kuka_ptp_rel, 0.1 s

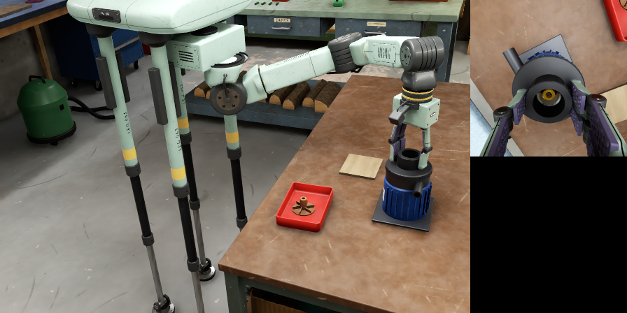R joints -37 106 78 78 76 105 58, 792 -38 158, 0 0 -100, -98 22 0, 53. Torso joints 619. Base. Camera 1107 -1028 752, -56 66 -50, 79 61 -8

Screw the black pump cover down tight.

PTP_REL {A1 -0.08, A2 -0.55, A3 -0.72, A4 0.25, A5 0.61, A6 0.51, A7 12.12}
GRIP(43.9)
